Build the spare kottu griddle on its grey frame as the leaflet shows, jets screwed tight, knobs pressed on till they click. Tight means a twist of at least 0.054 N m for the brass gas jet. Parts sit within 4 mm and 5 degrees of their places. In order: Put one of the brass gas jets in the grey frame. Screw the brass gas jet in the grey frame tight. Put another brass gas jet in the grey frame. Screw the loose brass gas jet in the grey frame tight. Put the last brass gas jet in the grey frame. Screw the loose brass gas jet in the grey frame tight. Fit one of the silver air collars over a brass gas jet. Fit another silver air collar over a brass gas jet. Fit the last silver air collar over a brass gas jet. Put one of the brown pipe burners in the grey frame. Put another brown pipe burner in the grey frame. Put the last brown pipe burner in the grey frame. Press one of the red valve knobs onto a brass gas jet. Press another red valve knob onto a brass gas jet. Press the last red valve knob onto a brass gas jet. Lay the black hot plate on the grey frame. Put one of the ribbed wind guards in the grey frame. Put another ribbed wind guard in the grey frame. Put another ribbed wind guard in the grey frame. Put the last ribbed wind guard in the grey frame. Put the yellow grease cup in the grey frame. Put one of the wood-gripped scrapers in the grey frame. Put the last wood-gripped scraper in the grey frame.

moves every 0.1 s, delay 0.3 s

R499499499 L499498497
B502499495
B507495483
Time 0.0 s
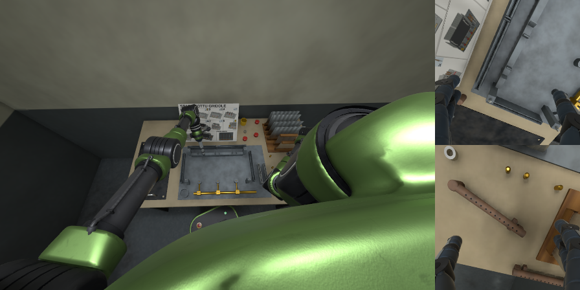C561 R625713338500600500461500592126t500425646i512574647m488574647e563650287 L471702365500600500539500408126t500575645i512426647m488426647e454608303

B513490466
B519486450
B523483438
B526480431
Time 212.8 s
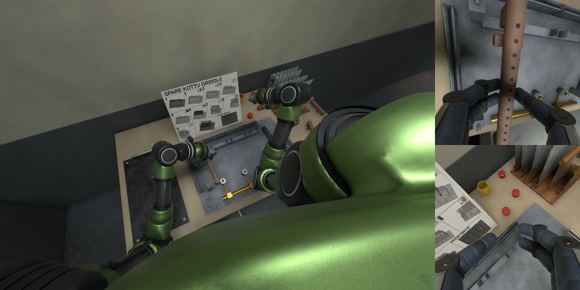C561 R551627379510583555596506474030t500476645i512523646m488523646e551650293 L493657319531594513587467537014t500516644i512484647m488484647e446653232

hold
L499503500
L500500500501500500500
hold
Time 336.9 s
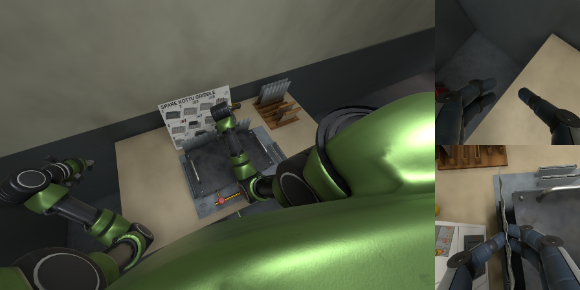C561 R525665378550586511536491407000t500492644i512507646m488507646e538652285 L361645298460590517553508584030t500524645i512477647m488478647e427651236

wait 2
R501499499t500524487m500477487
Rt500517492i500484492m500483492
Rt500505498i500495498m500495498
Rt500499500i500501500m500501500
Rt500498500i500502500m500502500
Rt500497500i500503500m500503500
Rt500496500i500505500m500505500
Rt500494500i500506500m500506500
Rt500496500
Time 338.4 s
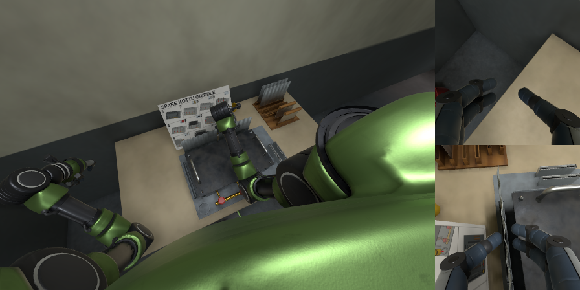C561 R525665378550586511536491407014t500484645i512515646m488515646e538652285 L361645298460590517553507584030t500524645i512477647m488478647e427651236

R489477497t500499500i500501500m500501500
R489463497
R492455497
R498454498
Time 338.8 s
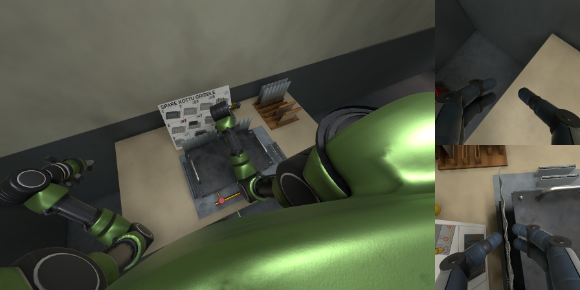C561 R523662378550586511536491407014t500484645i512515646m488515646e537651286 L361645298460590517553508584030t500524645i512477647m488478647e427651236

R501461499
R503475499
hold
hold
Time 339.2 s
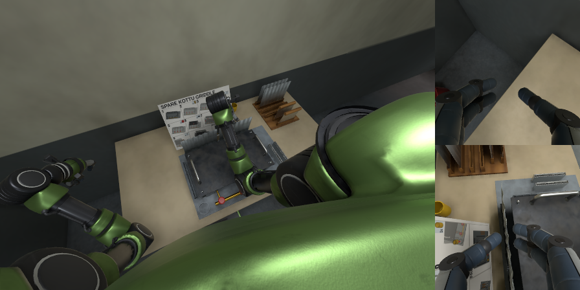C561 R522648377550586511536491407016t500483645i512516646m488516646e533649293 L361645298460590517553507584030t500524645i512477647m488478647e427651236

hold
hold
B500495500
B500484500
B500468501
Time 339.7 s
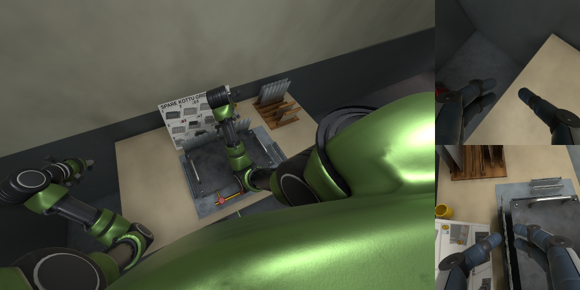C561 R522645377550586511536491407016t500483645i512516646m488516646e532648294 L361645297460590518553507584030t500524645i512477647m488478647e427651236

B500454502
B500444502
B500441501
B499443501
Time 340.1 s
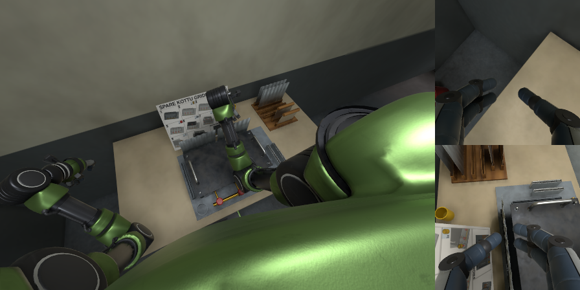C561 R523644378551586511536491407016t500483645i512516646m488516646e538649297 L363645298460590518553507584030t500524645i512477647m488478647e433651239

R497498498 B499451502
B500464502
B500480501
hold
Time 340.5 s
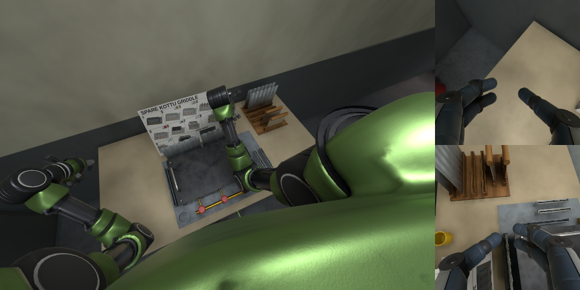C561 R521645377550586511536491407016t500483645i512516646m488516646e533648294 L361644297459590517553508584030t500524645i512477647m488478647e428651236

hold
hold
hold
hold
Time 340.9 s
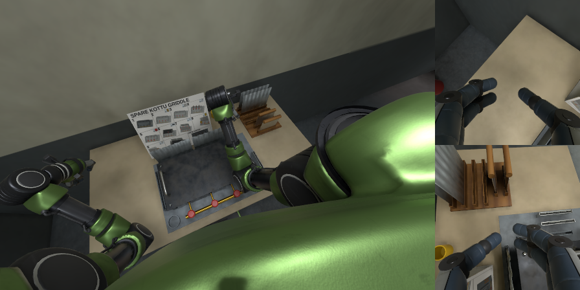C561 R521645377550586511536491407016t500483645i512516646m488516646e531648294 L360645297459590517553508584030t500524645i512477647m488478647e426651236

hold
hold
hold
hold
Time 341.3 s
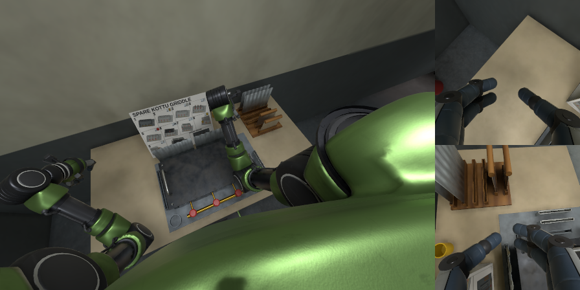C561 R522645377550586511536491407016t500483645i512516646m488516646e532648294 L361645298460590518553507584030t500524645i512477647m488478647e427651236

R509499511499500502500
R519500525498500505500
R532500543497501508500
R540501554496501511500
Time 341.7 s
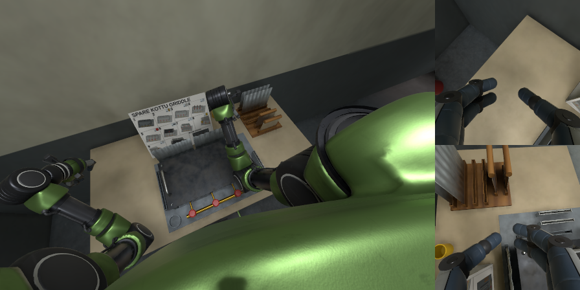C561 R522645377550586511536491407016t500483645i512516646m488516646e533648295 L361645298460590518553507584030t500524645i512477647m488478647e427651236

R544500561495501513500
R546500563495500515500
R546500563494500515500
R547501563495500516500
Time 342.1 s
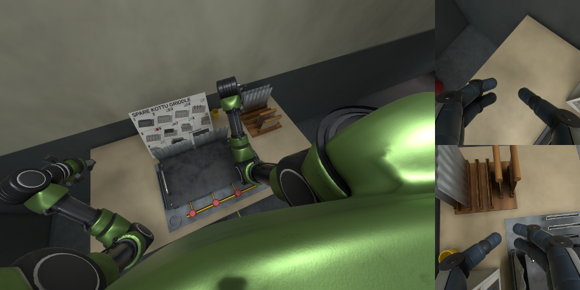C561 R532645392542591507536490407016t500483645i512516646m488516646e536644308 L361645298460590518553507584030t500524645i512477647m488478647e427651236

R546502563495500515500
R546503562495500515500
R545504562495501514500
R543506559496501513500
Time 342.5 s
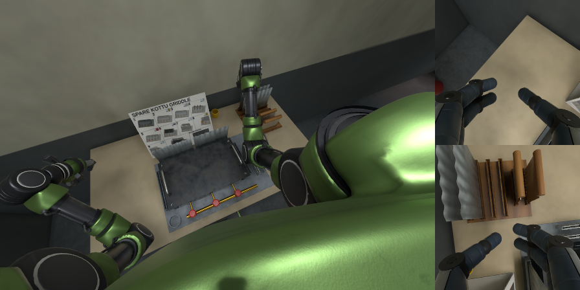C561 R547646413525597499537489408016t500483645i512516646m488516646e545633326 L361645297460590518553507584030t500524645i512477647m488478647e427651236

R535510548497501511500
R526512535498500508500
R514509519
hold
